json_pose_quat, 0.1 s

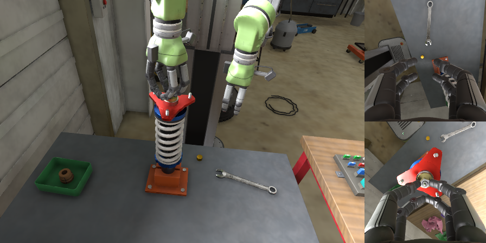R 603 -77 407, 0 0 -100, 53 85 0, 13, tips 18 -15 146, 18 14 146, -18 6 142, -18 -5 142. L 491 111 321, 0 0 -100, 98 -20 0, 33, tips 18 24 146, 18 -24 147, -18 -24 146, -18 24 146. Base. Camera 1073 21 726, -75 -8 -65, -16 98 6
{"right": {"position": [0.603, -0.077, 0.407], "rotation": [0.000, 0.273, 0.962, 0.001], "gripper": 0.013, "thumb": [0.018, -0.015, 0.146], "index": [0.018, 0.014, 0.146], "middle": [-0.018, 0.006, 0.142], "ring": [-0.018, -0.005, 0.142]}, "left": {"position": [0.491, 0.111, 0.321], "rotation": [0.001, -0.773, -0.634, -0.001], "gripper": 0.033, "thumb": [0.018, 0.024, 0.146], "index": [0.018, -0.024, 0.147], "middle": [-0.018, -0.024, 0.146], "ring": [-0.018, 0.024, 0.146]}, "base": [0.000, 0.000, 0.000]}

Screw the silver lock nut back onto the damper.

{"right": {"position": [0.596, -0.084, 0.407], "rotation": [0.000, 0.520, 0.854, 0.001], "gripper": 0.000, "thumb": [0.018, 0.000, 0.139], "index": [0.018, -0.008, 0.135], "middle": [-0.018, -0.008, 0.135], "ring": [-0.018, 0.008, 0.135]}, "left": {"position": [0.491, 0.111, 0.322], "rotation": [0.001, -0.773, -0.634, -0.002], "thumb": [0.018, 0.025, 0.146], "middle": [-0.018, -0.025, 0.146]}}
